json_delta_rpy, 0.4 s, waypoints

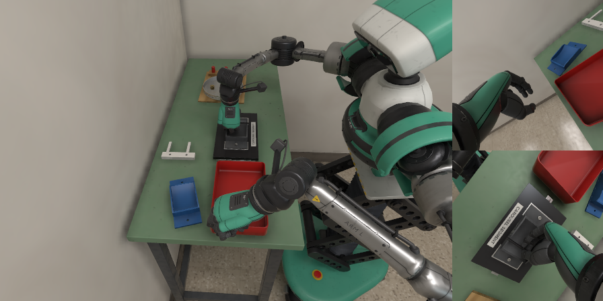R 481 -156 65, 1 -66 -75, 0 75 -66, 2, tips 15 38 125, 24 55 125, 7 55 126, -10 42 57, -22 41 52. L 464 332 169, 0 1 -100, -100 1 0, 21, tips 15 -29 124, 24 -65 125, 6 -64 125, -10 -40 66, -22 -39 60. Base. Camera 448 622 695, 6 -70 -71, -100 -7 -2

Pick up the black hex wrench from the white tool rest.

{"right": {"position": {"x": 0.1, "y": -0.3, "z": -0.7}, "grip": 0.08, "thumb": {"thumb_x": -0.2, "thumb_y": -2.9, "thumb_z": 0.4}, "index": {"index_x": 0.1, "index_y": 2.7, "index_z": 0.1}, "middle": {"middle_x": 0.0, "middle_y": 3.6, "middle_z": 0.2}, "ring": {"ring_x": -0.2, "ring_y": 0.3, "ring_z": 0.7}, "little": {"little_x": 0.3, "little_y": 0.0, "little_z": -0.1}}, "left": {"position": {"x": 0.2, "y": -0.1, "z": 0.0}, "thumb": {"thumb_x": 0.1, "thumb_y": -0.1, "thumb_z": 0.0}, "index": {"index_x": 0.0, "index_y": 0.8, "index_z": 0.0}, "middle": {"middle_x": 0.0, "middle_y": -0.2, "middle_z": 0.0}, "ring": {"ring_x": 0.0, "ring_y": -0.1, "ring_z": -0.1}, "little": {"little_x": 0.1, "little_y": 0.0, "little_z": -0.1}}}
